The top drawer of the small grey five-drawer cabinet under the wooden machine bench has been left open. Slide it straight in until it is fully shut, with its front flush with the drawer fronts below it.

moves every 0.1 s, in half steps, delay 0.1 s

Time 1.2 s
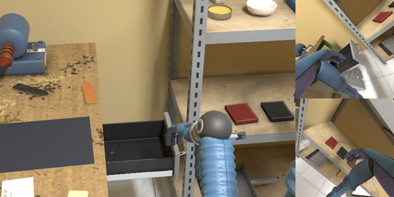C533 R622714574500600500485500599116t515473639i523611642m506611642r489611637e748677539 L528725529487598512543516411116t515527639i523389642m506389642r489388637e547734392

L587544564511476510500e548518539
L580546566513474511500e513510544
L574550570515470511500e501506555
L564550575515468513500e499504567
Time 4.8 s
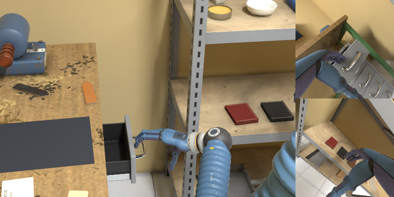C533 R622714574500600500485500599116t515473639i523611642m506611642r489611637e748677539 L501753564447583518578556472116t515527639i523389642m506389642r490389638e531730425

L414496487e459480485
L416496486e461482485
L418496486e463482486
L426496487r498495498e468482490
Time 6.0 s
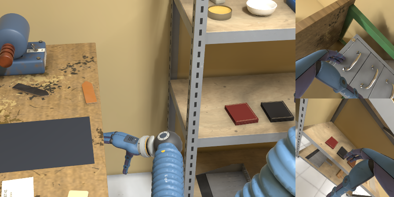C533 R622714574500600500485500599116t515473639i523611642m506611642r489611637e748677539 L465752559446582518577557472116t515527639i523389642m506389642r491392637e515722418

Lr497493500
Lr496492500
hold
L509500499r495490499
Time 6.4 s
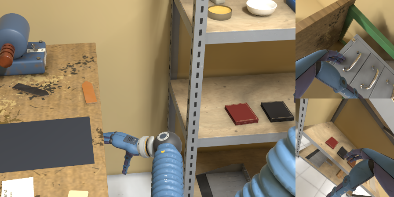C533 R621714574500600500485500599116t515473639i523611642m506611642r489611637e748677539 L465753559446582519577557472116t515527639i523389642m506389642r492393638e515722418

L529498501e513506506
L561494501r495491498e523514505
L591490498r499499499e537520503
L607490488r502504500e545526498
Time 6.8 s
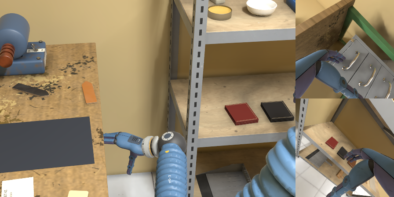C533 R621714574500600500485500599116t515473639i523611642m506611642r489611637e748677539 L471753559447583519578556472116t515527639i523389642m506389642r487383637e517723418

R503496499 L605484481r503506501e542524493
L589488478e537518491
L563490480e526512492
L535492488
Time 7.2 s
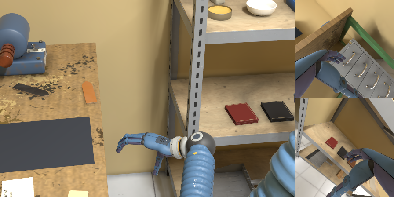C533 R621714574500600500485500599116t515473639i523611642m506611642r489611637e748677539 L492751556447583519578556472116t515527639i523389642m506389642r489388637e525728416

L514496494
hold
hold
hold
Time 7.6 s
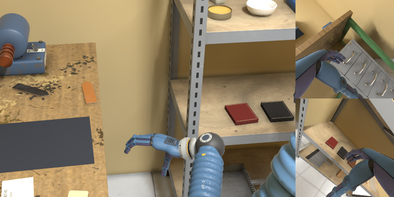C533 R621714574500600500485500599116t515473639i523611642m506611642r489611637e748677539 L496751555447583519578556472116t515527639i523389642m506389642r489388638e527729415

R503496499
hold
hold
hold
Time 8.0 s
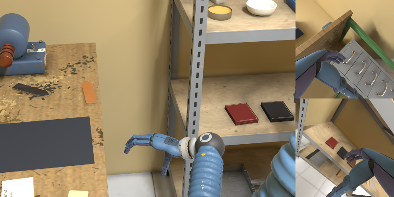C533 R621714574500600500485500599116t515473639i523611642m506611642r489611637e748677539 L496751555447583518578556472116t515527639i523389642m506389642r489388638e527729415

hold
hold
